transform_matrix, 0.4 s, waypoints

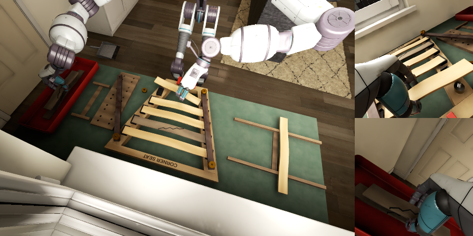R 720 -606 57, 0 -4 -100, -5 -100 4, 32, tips 22 32 153, 35 84 155, 9 84 154. L 610 25 74, -2 -18 -98, -97 23 -2, 32, tips 21 -33 153, 34 -85 154, 9 -85 154. Base. Camera 1154 87 789, -47 -7 -88, -21 98 3
right matrix: 0.999 -0.050 0.001 0.720 -0.050 -0.998 -0.044 -0.606 0.003 0.044 -0.999 0.057; gripper: 0.032; thumb: 0.022 0.032 0.153; index: 0.035 0.084 0.155; middle: 0.009 0.084 0.154
left matrix: -0.227 -0.974 -0.023 0.610 -0.956 0.228 -0.183 0.025 0.184 -0.019 -0.983 0.074; gripper: 0.032; thumb: 0.021 -0.033 0.153; index: 0.034 -0.085 0.154; middle: 0.009 -0.085 0.154
base: 0.000 0.000 0.000

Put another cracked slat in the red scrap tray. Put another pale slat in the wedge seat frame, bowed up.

right matrix: 0.999 -0.051 0.002 0.719 -0.051 -0.998 -0.044 -0.606 0.004 0.044 -0.999 0.038; gripper: 0.019; thumb: 0.022 0.030 0.153; index: 0.034 0.085 0.155; middle: 0.009 0.085 0.154
left matrix: -0.227 -0.974 -0.024 0.610 -0.956 0.227 -0.183 0.032 0.184 -0.019 -0.983 0.079; gripper: 0.017; thumb: 0.023 -0.057 0.146; index: 0.032 -0.074 0.151; middle: 0.008 -0.073 0.150
